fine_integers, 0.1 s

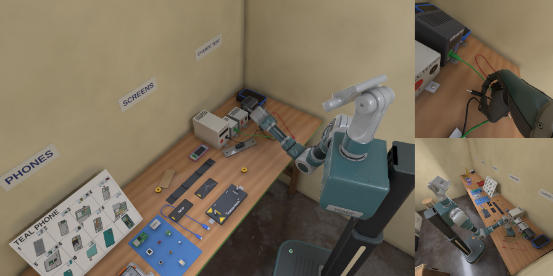R 409 -495 35, 8 -4 -100, -42 -91 0, 0, tips 17 37 106, 22 51 108, 7 45 62, -10 43 56, -22 42 51. Base. Camera 211 694 1226, 29 -63 -72, -93 -35 -7
40868,-49529,3518,30484,-6713,1316,0,1660,3717,10633,2152,5108,10788,651,4474,6229,-1005,4310,5610,-2217,4194,5115,0,0,0

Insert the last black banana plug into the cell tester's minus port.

41976,-49978,3302,30493,-6670,1379,25,1832,4226,10337,2072,4594,10473,649,4476,6221,-1014,4329,5584,-2170,4164,5167,12,-7,-2
